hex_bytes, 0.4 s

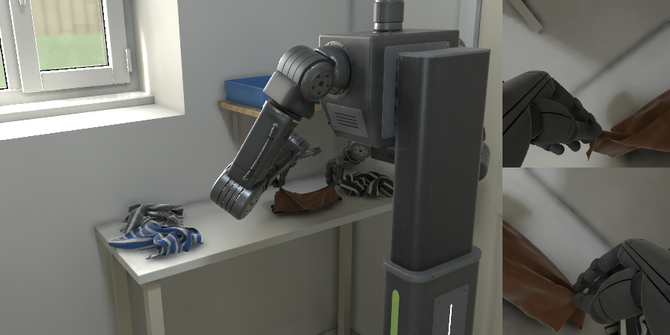R 243 550 1627, -8 99 13, -50 -15 86, 0, tips 13 39 102, 19 47 105, 3 46 105, -10 42 102, -23 43 92. L 75 507 1533, 4 97 26, 46 21 -86, 0, tips 9 -41 104, 17 -39 104, 1 -41 107, -11 -39 102, -24 -40 92. Base. Camera 1420, -1 29 96, 100 3 0

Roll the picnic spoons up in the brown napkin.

7DB8677BF7E37EC7FCFFF8008008008008008008008008008008008008008008008037C1813800800800FFF800800800800800800800800800800800800800800800800800800
